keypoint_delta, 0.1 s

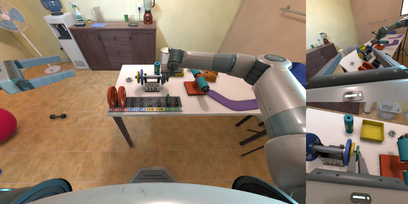R 111 453 625, 0 81 59, 100 -1 1, 9. L -361 222 375, 67 16 73, 73 6 -68, 128. Base. Camera 572, 0 77 64, 100 0 0

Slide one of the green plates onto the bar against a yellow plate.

R499500500490500500510500500 L500500500500500500500500500 B500500500
